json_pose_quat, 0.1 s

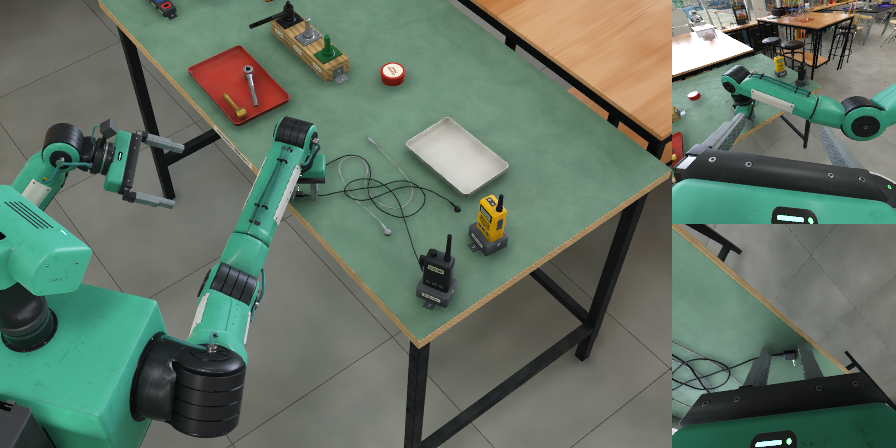R 765 -159 864, 8 1 -100, -25 97 -1, 40. L 542 18 1124, 27 -86 -43, -95 -18 -24, 110. Camera -493 -654 2446, 59 20 -78, 28 -96 -3
{"right": {"position": [0.765, -0.159, 0.864], "rotation": [0.041, -0.126, 0.991, 0.002], "gripper": 0.040}, "left": {"position": [0.542, 0.018, 1.124], "rotation": [0.256, 0.608, -0.587, 0.470], "gripper": 0.110}}

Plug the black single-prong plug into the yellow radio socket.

{"right": {"position": [0.764, -0.159, 0.863], "rotation": [0.039, -0.126, 0.991, 0.004]}, "left": {"position": [0.542, 0.017, 1.124]}}
